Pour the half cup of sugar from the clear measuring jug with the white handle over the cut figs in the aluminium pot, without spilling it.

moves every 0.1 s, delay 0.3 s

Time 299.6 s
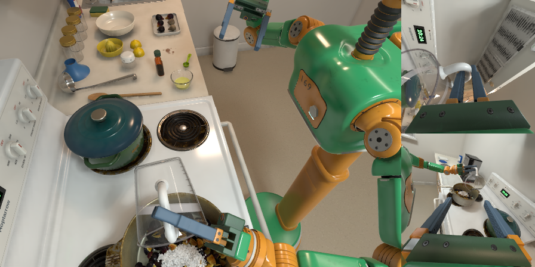C554 R522589384471531409405478522080e548619448 L479597285412459525532411469014e584618267

hold
hold
hold
hold
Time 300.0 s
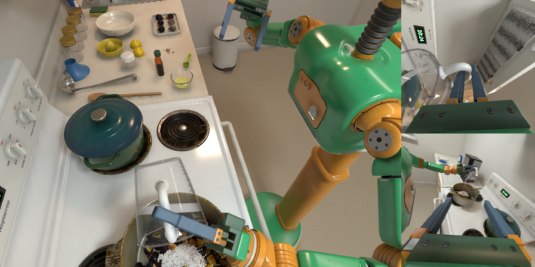C554 R522589384471531409405478522080e548619448 L479597285412459525532411469014e584618267

L501497504498500500500
L500495508494501499500
L499493513490501497500
L499492519486501496500
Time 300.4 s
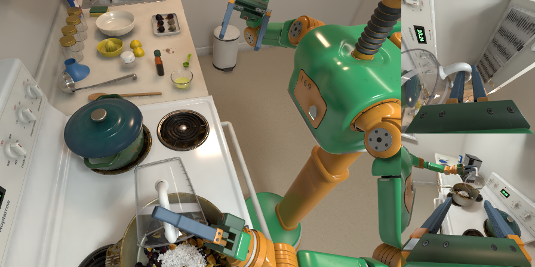C554 R522589384471531409405478522080e548619448 L479597285412460525532410469014e584618267

L498493523484501496500
L498494525483502496500
L499495526482502495500
L499497527483502495500
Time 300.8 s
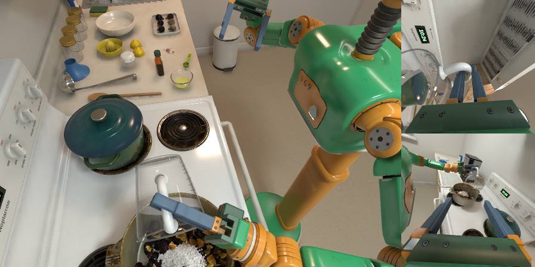C554 R522589384471531409405478522080e548619448 L478594291411469533528405486014e583613264

L499499527483503496500
L500501528483503496500
L501504529483502496500
L501506530483502496500
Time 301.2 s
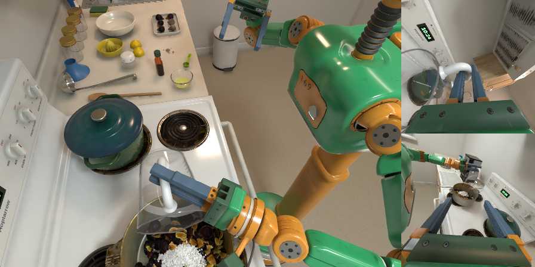C554 R522589384471531409405478522080e548619448 L477592303410485542522403511014e580605262

L501507532483503496500
L501508533482504496500
L501510533482504497500
L502512533483504497500
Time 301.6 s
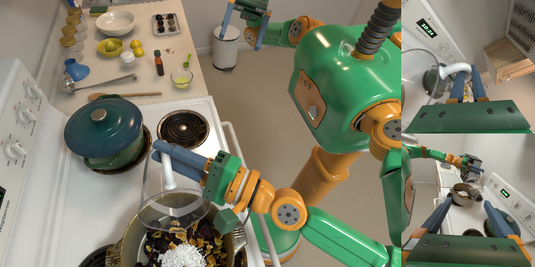C554 R522589384471531409405478522080e548619448 L477594315411501546518409537014e574599262

L503513532483503497500
L504515532482503497500
L505518533482504497500
L505519532483504497500
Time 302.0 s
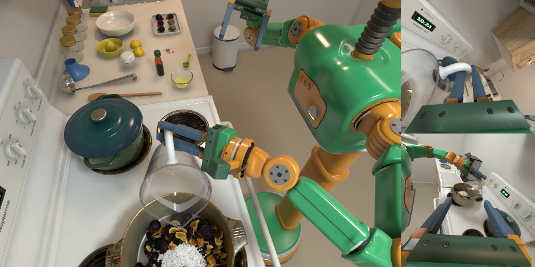C554 R522589384471531409405478522080e548619448 L477599330414518548517422560014e565597266

L505521532483504497500
L506523532482504497500
L507525531483505498500
L508527531483505498500
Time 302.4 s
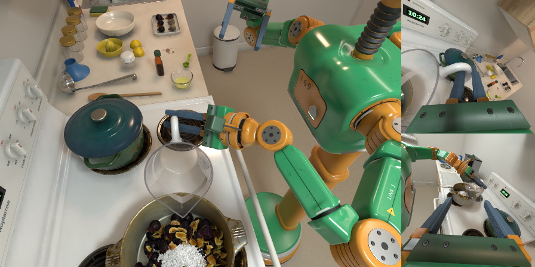C554 R522589385471531409405478522080e548619448 L479607344417533544518441579014e552596274

L509529531483504498500e475494530
L510530531482505499500e477492534
L510533530482505499500
L511535531482505498500
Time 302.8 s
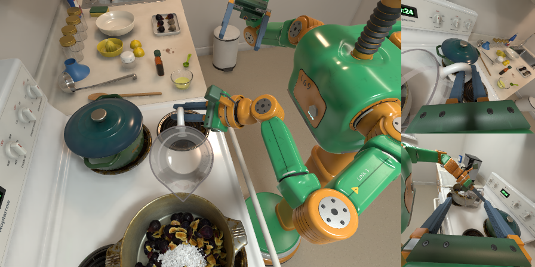C554 R522589385471531409405478522080e548619448 L482619358420546538523464591014e541595286

L513537531483506499500
L514539532484506499500
L514537530487505499500
L513535525490505499500
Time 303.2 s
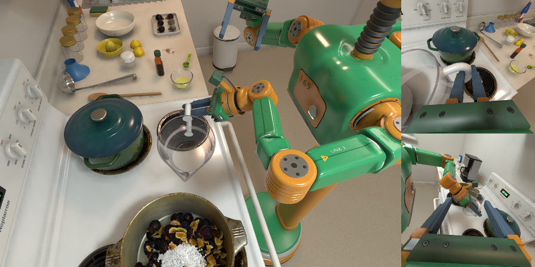C554 R522589385471531409405478522080e548619448 L487634372422555529529491595014e534597305

L509533515494504499500e502513523
L505529506497502499500
L503523501
L503517498
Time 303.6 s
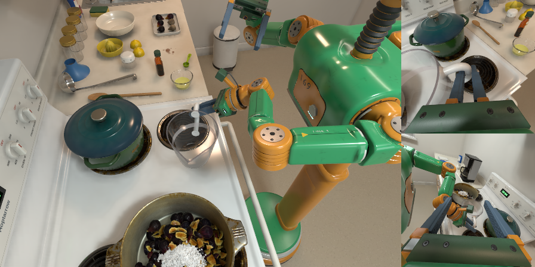C554 R522589385471531409405478522080e548619448 L492650384423558525536509593014e534603320

L502511498
L502508499
hold
hold
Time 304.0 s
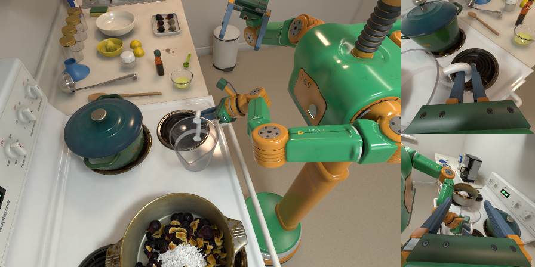C554 R522589385471531409405478522080e548619448 L493659385423559525537510592014e535607321

hold
hold
hold
hold
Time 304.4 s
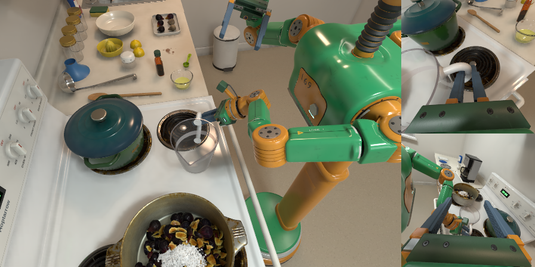C554 R523589385471531409405478522080e548619448 L493660385423559524538511592014e535608322

hold
hold
hold
hold
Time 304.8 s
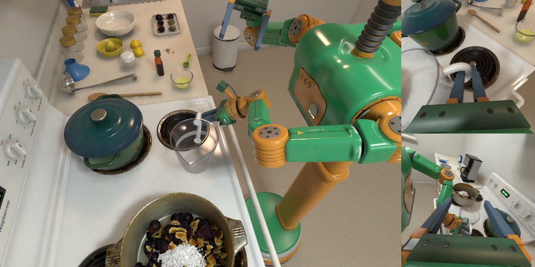C554 R523589385471531409405478522080e548619448 L493660385423559524538511592014e535608322

hold
hold
hold
hold
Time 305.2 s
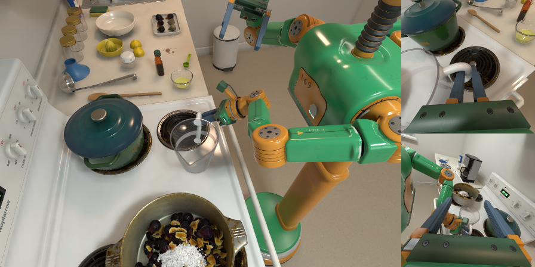C554 R523589385471531409405478522080e548619448 L493660385423559524538511592014e535608322

hold
hold
hold
hold
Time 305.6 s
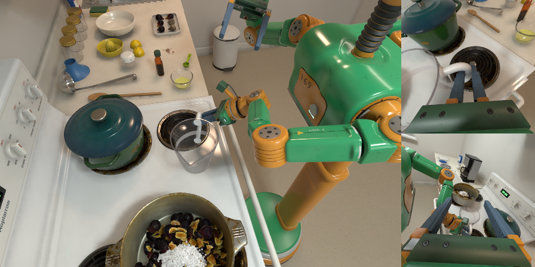C554 R523589385471531409405478522080e548619448 L493660385423559524538511592014e535608322

hold
hold
hold
hold
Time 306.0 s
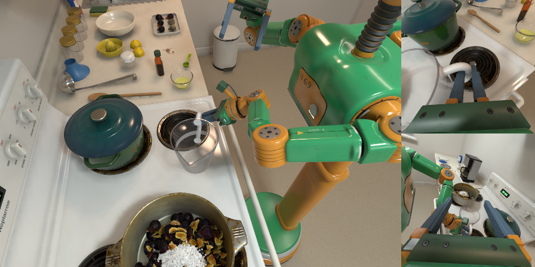C554 R523589385471531409405478522080e548619448 L493660385423559524538511592014e535608322

hold
hold
hold
hold
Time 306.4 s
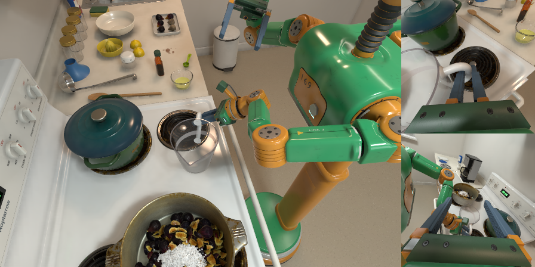C554 R523589385471531409405478522080e548619448 L493660385423559524538511592014e535608322

hold
hold
hold
hold
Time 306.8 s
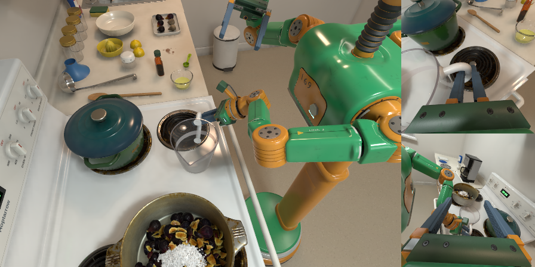C554 R523589385471531409405478522080e548619448 L493660385423559524538511592014e535608322

hold
hold
hold
hold
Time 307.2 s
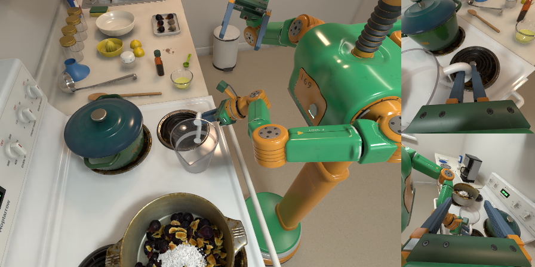C554 R523589385471531409405478522080e548619448 L493660385423559524538511592014e535608322

L501501499501500500526
hold
hold
hold
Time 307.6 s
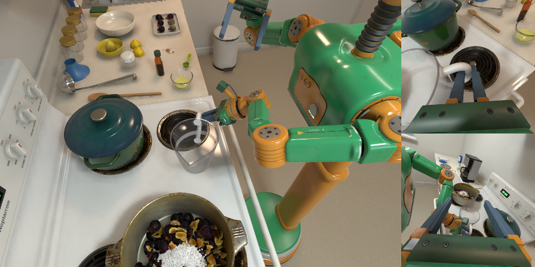C554 R523589385471531409405478522080e548619448 L493660385423559524538511592015e535608322

L503498499
L508495498
L515489496
L524481493
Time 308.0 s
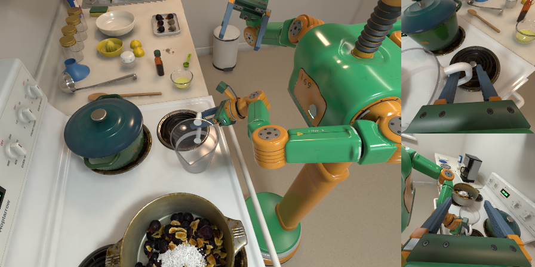C554 R522589385471531409405478522080e548619448 L493660385423559525538510592040e535608321

L529473490
L526466489
L517460489e496476495
L506457490e497474494
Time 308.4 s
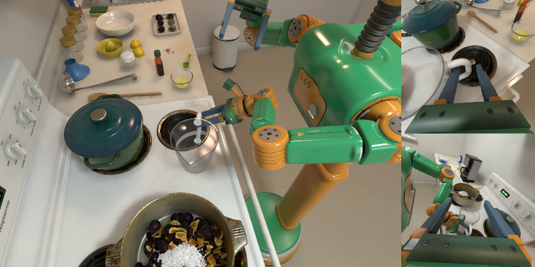C554 R522589385471531409405478522080e548619448 L500654383423559525538510592040e534605319

L498460492499500501540
L497470494
L499482495
L500492498
